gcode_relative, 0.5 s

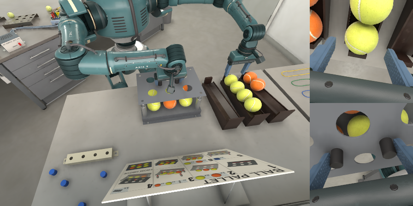R 409 0 162, -38 20 -90, -46 -89 0, 99. L 521 349 102, 0 -1 -100, -45 -89 1, 79. Base. Camera 791 -307 626, -53 31 -79, 57 82 -6

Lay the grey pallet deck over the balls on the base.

T1 G91 G1 X-0.8 Y0.4 Z-8.9 A0.0 B0.0 C0.0 S88.9
